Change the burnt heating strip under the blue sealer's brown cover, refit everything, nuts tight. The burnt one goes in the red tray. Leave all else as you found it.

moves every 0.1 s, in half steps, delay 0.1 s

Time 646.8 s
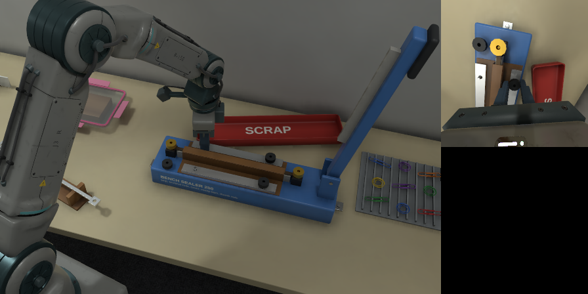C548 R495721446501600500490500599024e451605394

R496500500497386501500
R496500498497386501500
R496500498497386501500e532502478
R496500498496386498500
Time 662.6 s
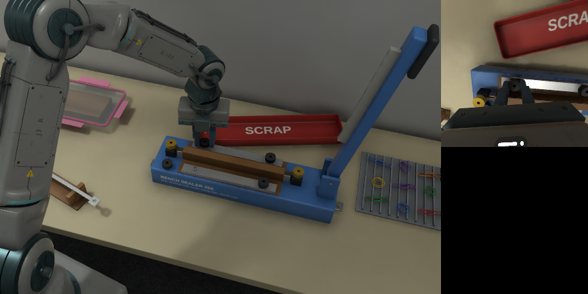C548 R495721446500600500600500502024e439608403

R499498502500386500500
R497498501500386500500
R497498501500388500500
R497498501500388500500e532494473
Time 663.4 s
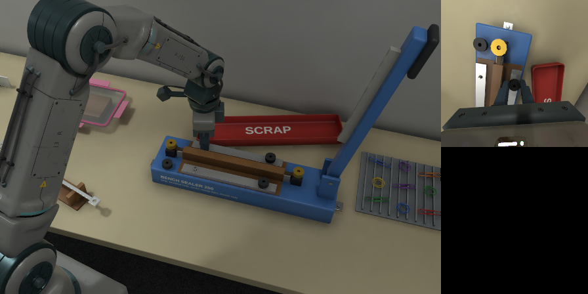C548 R495721446501600500489500599024e451605394

R497498501497388501500
R498498499498388499500
R498498499498388499500
R498498499498388499500
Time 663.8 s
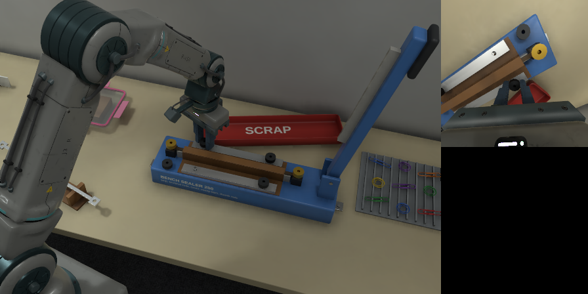C548 R495721446500600501420500560024e456605390

R498498499498388499500
R498498499498388499500
R498498499498388499500
R498498499498388499500e532506479
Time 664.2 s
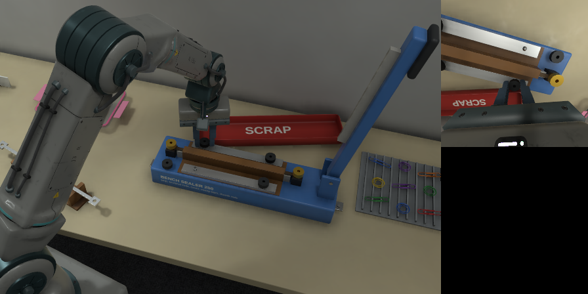C548 R495721446499600501402499482024e462606385

R498500499498386499500
R500500500498386499500
R500500500498388499500
R500500500498388499500
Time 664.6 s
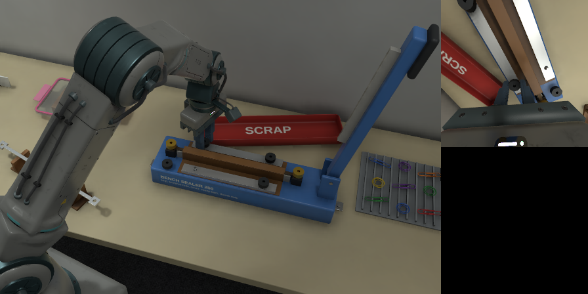C548 R494720446500600500447500415024e469607381

R500500500498388499500
R500500500498388499500
R500500500497388501500
R500500500497388501500e540522476
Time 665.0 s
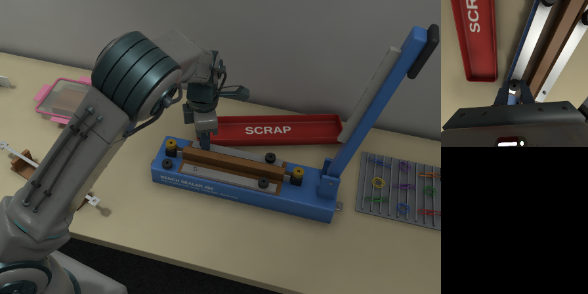C548 R494720446500600500527500404024e475610377

R500500500497388501500
R500498500500396500500
R500494500500434500500
R500486500
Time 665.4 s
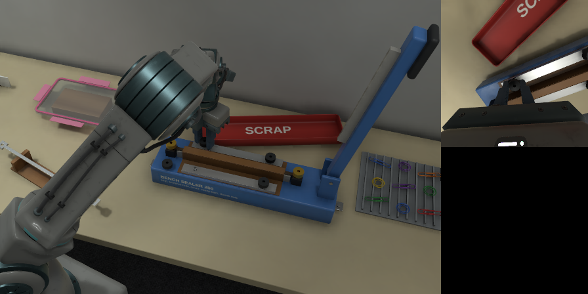C548 R495720446500600500586500449024e482614372

hold
R498496499500500500500
R500500500
hold
R497498501
R492492503
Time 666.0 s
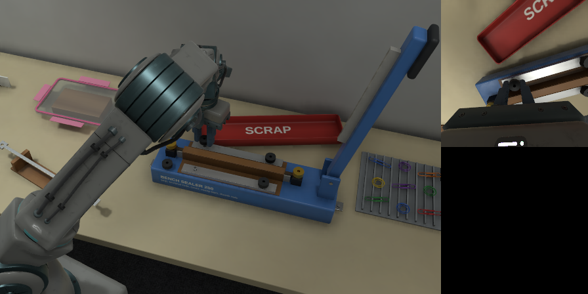C548 R494718446500600500588500453024e482614371

R482486505
R457486511500502500500
R434492518500504500500
R434506520
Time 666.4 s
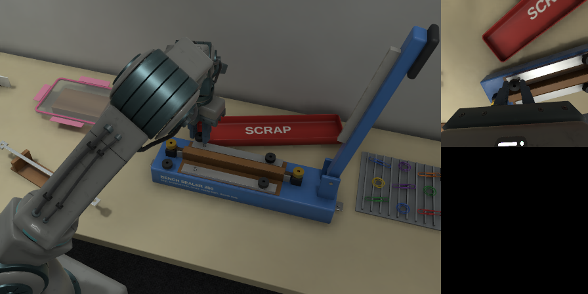C548 R490716447500600500588500452024e480612372

R448520518500502500500
R472534509
R490538502
R498530499
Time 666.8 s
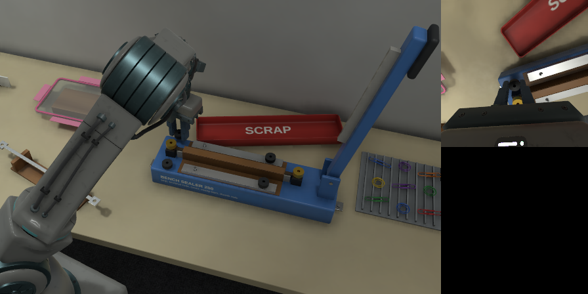C548 R479720451500600500587500451024e477612377

R500516500
R500506500
hold
hold
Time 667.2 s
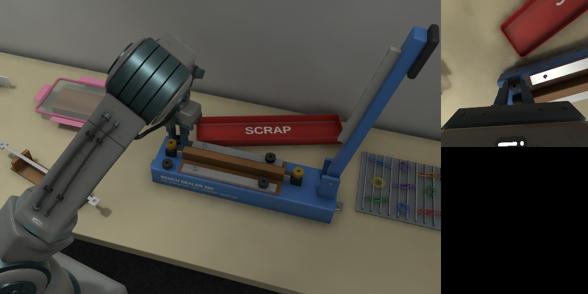C548 R479723451500600500587500451024e478613379

R502504501500500500510
R502504501500500500507
hold
R500500500
R500490500
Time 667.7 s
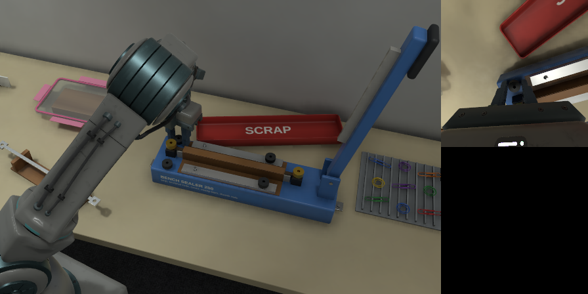C548 R479724451500600500587500451031e478614379

R500472500
R501450498500504500500
R501434498500510500500
R508440497500532500500
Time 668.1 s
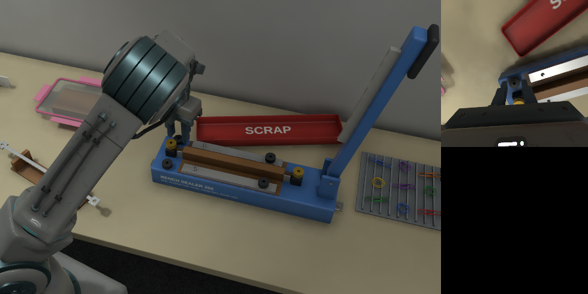C548 R479718451500600500587500450031e477611377

R518462495500564500500
R528484493502590501500
R530494492502602501500
R530498492500608500500
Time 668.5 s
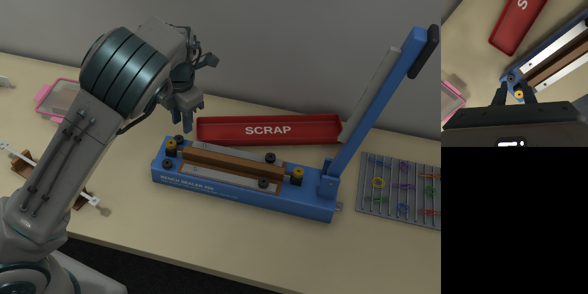C548 R482710450500600500559500419031e471606374

R530500492500610500500
R530500492502610501500
R531498490503610499500
R530498492501610498500
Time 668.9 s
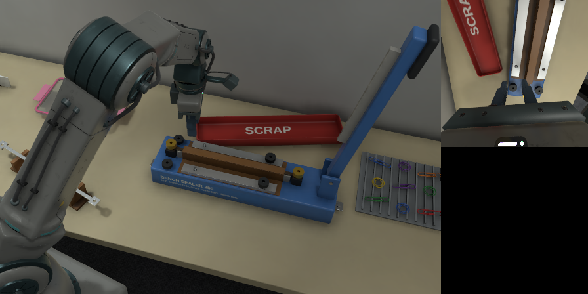C548 R489710448500600500482500402031e466604376

R530500492500612500500
R530500492500612500500e491500509
R531500490500610500500
R531500490502610501500
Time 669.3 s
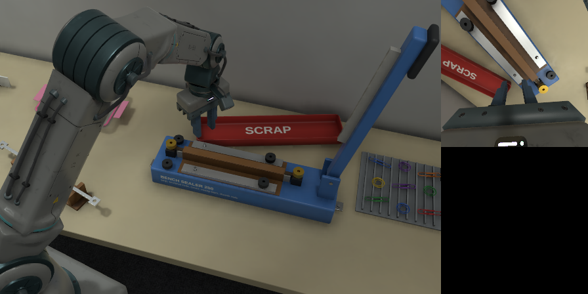C548 R495709446500600500416500446031e463603379

R530498492503610499500
R528500491501610498500
R528500491500610500500
R530500492502610501500
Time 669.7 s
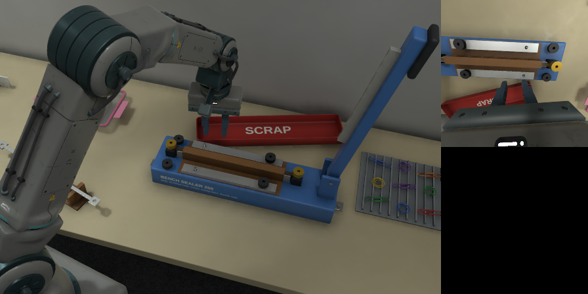C548 R502709444500600500403500523031e461603382

R530500492502612501500
R530500492500612500500
R530500492500610500500
R530498492502610501500
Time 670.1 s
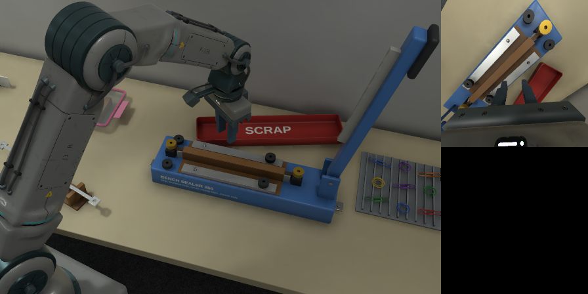C548 R508710443500600500451500587031e459604386

R530498492503610499500
R530500492501610498500
R528500491500610500500
R530500492502610501500
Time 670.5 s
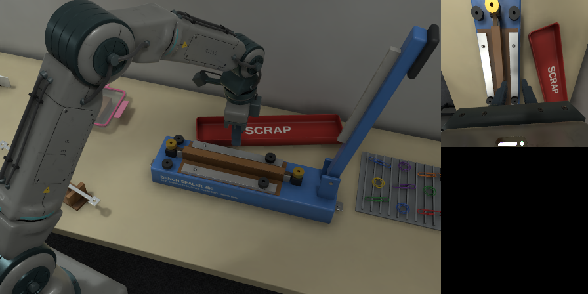C548 R515709441500600500529500596031e458605390

R531500490502610501500
R531500490500612500500
R530500492500612500500e500514520
R530500492500610500500
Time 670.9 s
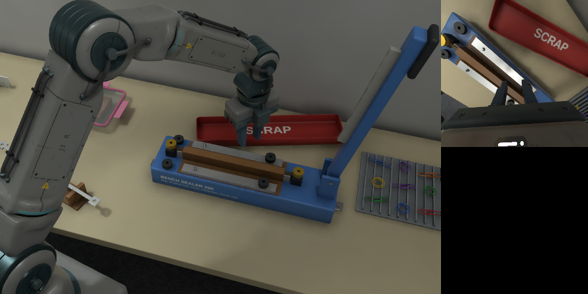C548 R521710439500600500590500544031e457608395

R531500490500610500500
R530500492501610498500
R528500493501610498500
R528502493500604500500
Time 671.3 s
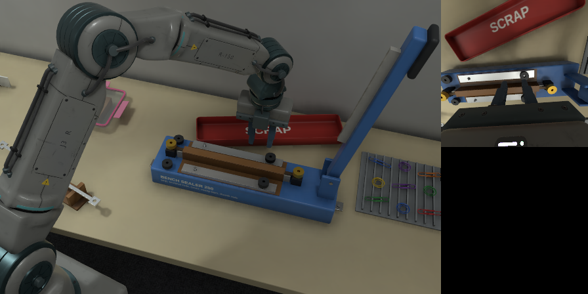C548 R528710437500600500594500465031e457612400

R526512492500592500500
R518520495500566500500
R508526497500534500500e501520522
R503522499e495516520
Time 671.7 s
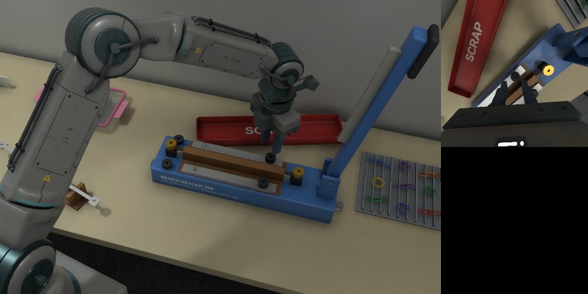C548 R533712436500600500553500415031e458617405

R500512500501502498500
R500502500
hold
hold
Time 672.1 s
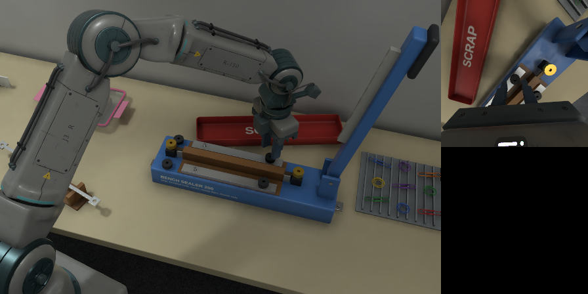C548 R533715436500600500548500412031e457619408

hold
R500508500
R502516501
R502524501
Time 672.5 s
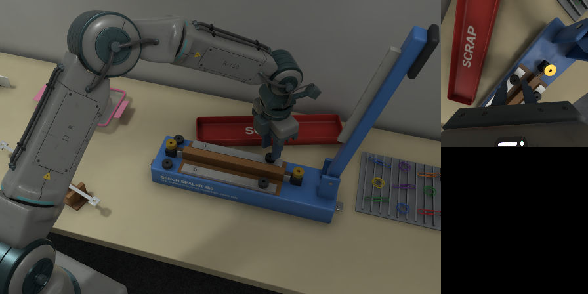C548 R533716436500600500549500413031e457619408

R502528501
R500524500
R499516502
hold
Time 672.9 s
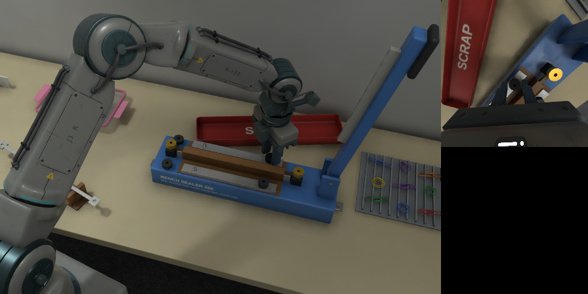C548 R533721436500600500549500413031e459621409

hold
R500500500
hold
R500500500500500500469
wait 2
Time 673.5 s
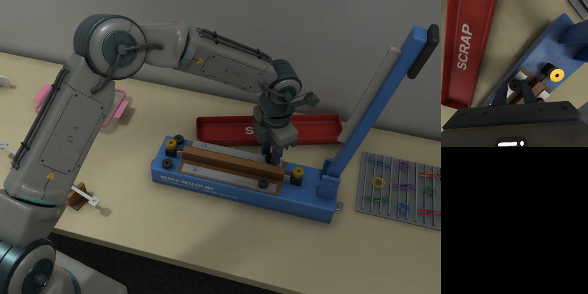C548 R533721436500600500548500413023e459622409

hold
R499500502500492500500
R499500502499454502500
R500500500499412502500
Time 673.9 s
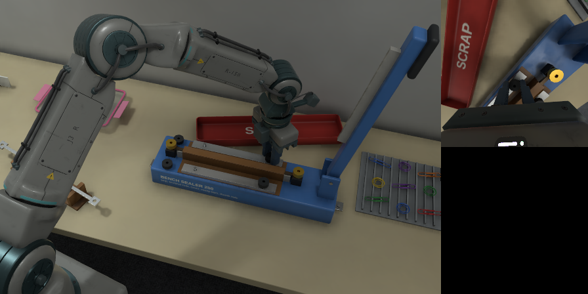C548 R533721436500600500550500413023e459622409

R500500500500390500500
R500500500500386500500
R500500500500388500500
R500500500498388499500
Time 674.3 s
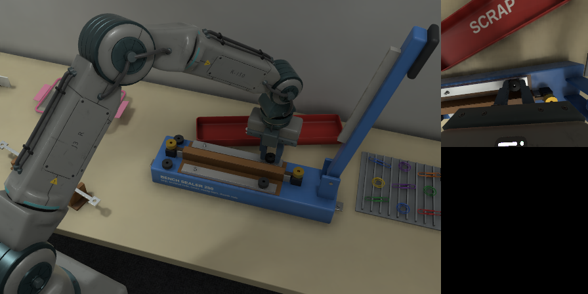C548 R533721436500600500598500478023e463619404

R500500500498388499500
R500500500498388499500
R500500500498388499500
R500500500498388499500
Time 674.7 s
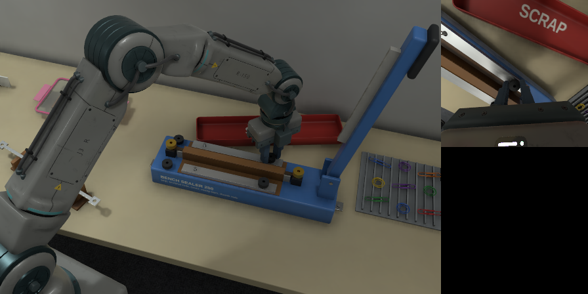C548 R533721436500600500583500556023e467617398

R502500501499388502500
R502500501499388502500
R502500501498388499500
R502500501498388499500
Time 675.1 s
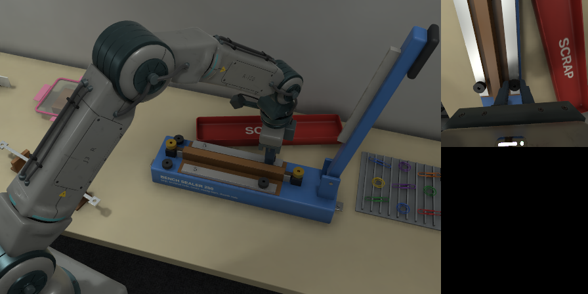C548 R533721436500600500515500599023e471616393

R502500501498388499500
R502500501498388499500
R502502501498388499500
R502502501498388499500e527506471
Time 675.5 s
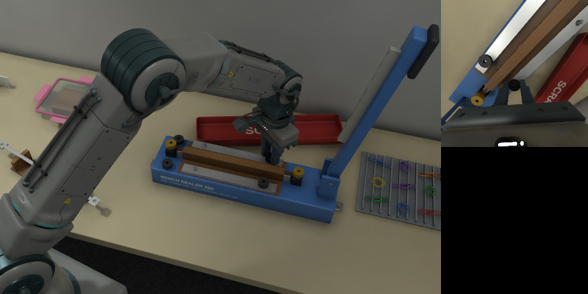C548 R533721436500600501437499578023e475615387

R501502503498388499500
R501502503498388499500
R501502503498388499500
R501502503498388499500
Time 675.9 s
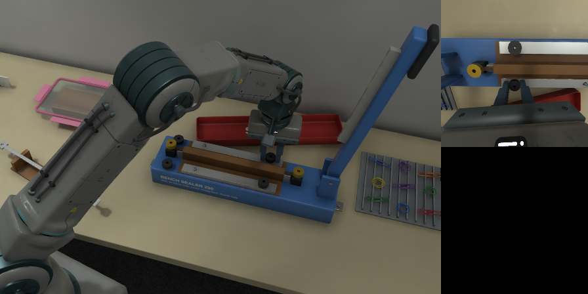C548 R533721435500600501400500507023e480616381

R501502503498388499500
R501502503498386499500
R501502503498388499500
R499502502498388499500
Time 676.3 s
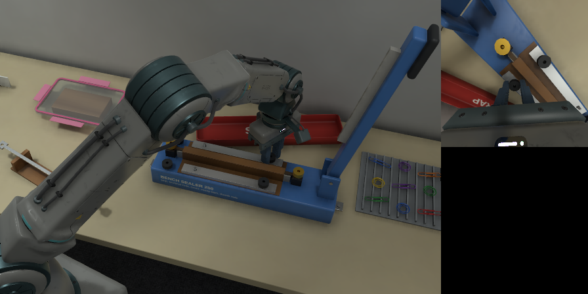C548 R533721436500600500427500431023e485618376

R499502502497388501500
R499504502497388501500
R499504502499388502500e529522471
R499504502497388501500
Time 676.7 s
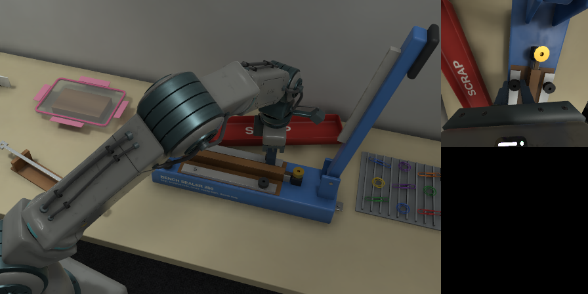C548 R533721436500600500501500400023e489621371

R499504502497388501500
R499504502497394501500
R499504502497432501500
hold
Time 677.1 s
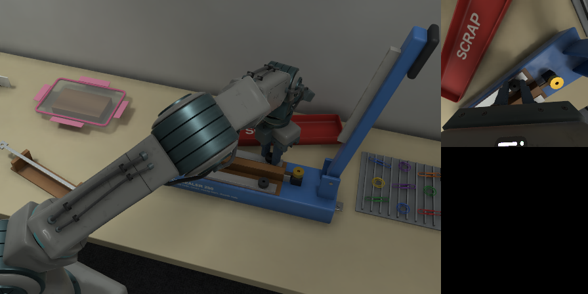C548 R533721436500600500570500429023e494625365

hold
hold
R500504500500500500510
R500504500500500500507
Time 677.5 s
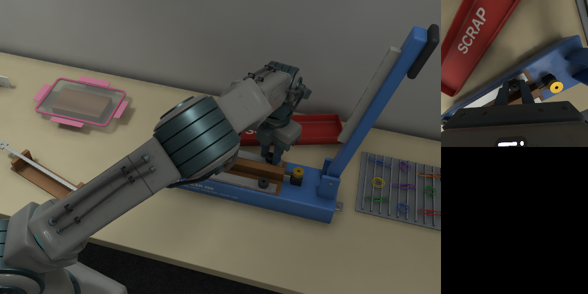C548 R533721436500600500574500432024e495626365

hold
hold
R498500499500526500500
R500500500500570500500
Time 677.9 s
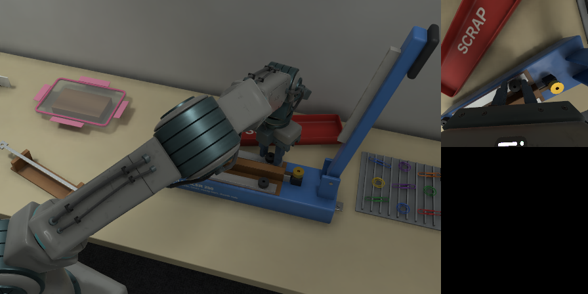C548 R533721436500600500572500431030e495626365

R500500500500600500500
R500500500500610500500
R501498498501612498500
R500498500501614498500e480484519
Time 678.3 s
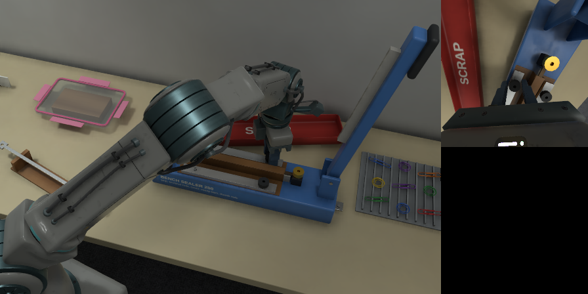C548 R533721436500600500520500402030e491623369

R500500500503612499500
R500500500502612501500
R500500500502612501500
R500498500500612500500
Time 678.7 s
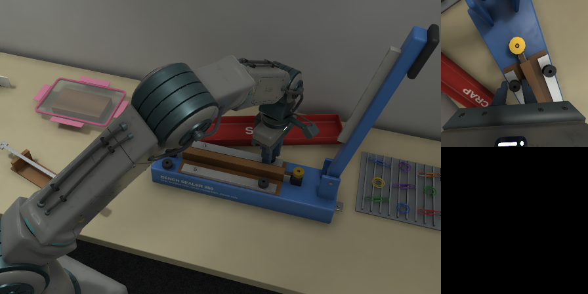C548 R533721436500600500433500426030e487619373

R500500500500612500500
R499500502501612498500
R500500500501612498500
R501498498502612501500
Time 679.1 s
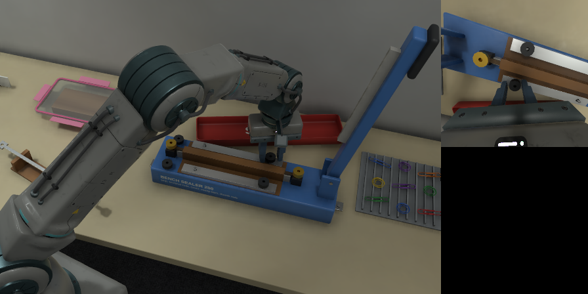C548 R533721436500600500400500499030e482617379

R500500500502612501500
R500500500500612500500
R499500502501612498500
R500498500501612498500
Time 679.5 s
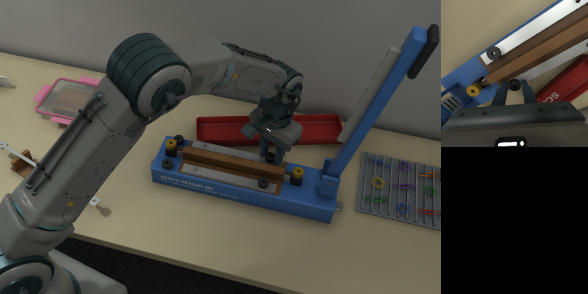C548 R533721436500600500432500573030e477616385

R500498500502612501500
R500500500502612501500
R500502500502612501500
R498500499500612500500
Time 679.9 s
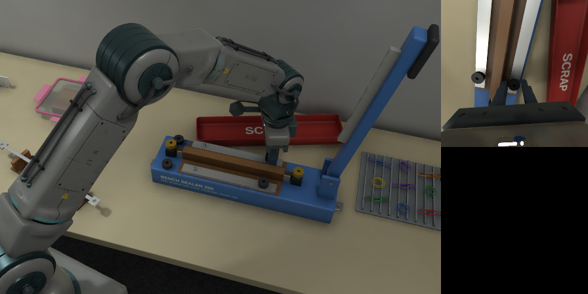C548 R534721436500600500507500600030e473616391

R498500499500612500500
R500500500501612498500e484504521
R500500500501612498500
R501500498502612501500
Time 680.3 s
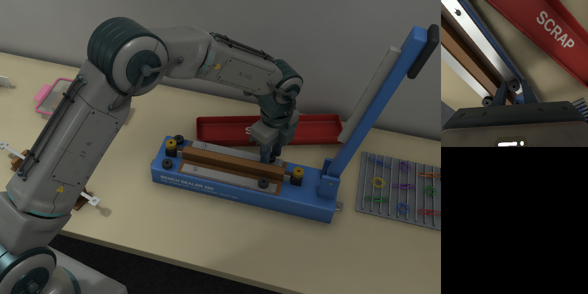C548 R533721436500600500571500570030e468617396

R500500500502612501500
R500500500500612500500
R500500500500612500500
R499500502500612500500
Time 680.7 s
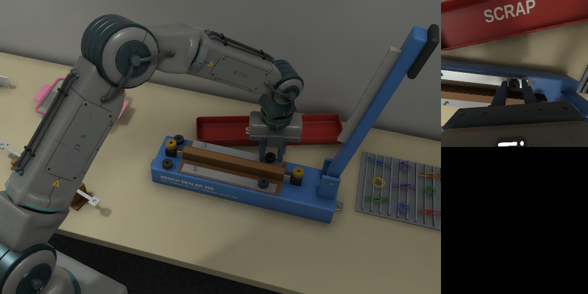C548 R534721436500600500600500495030e464618402

R500500500500612500500
R500500500501612498500
R500500500501586498500
R500500500500542500500
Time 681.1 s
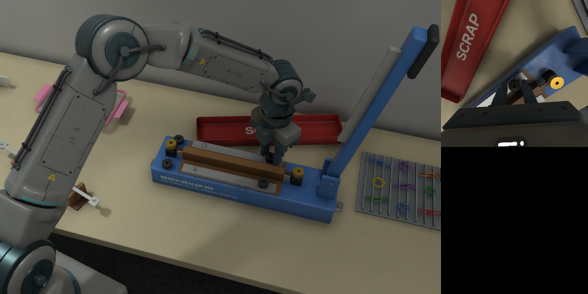C548 R534721436500600500557500418030e460621408

R500500500500512500500
hold
hold
R500500500500498500470
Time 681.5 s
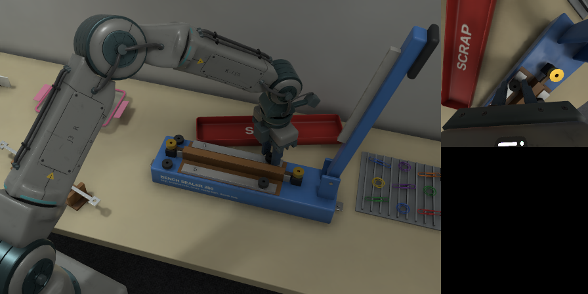C548 R533721436500600500548500412030e459622410

hold
hold
hold
R500500500500476500500
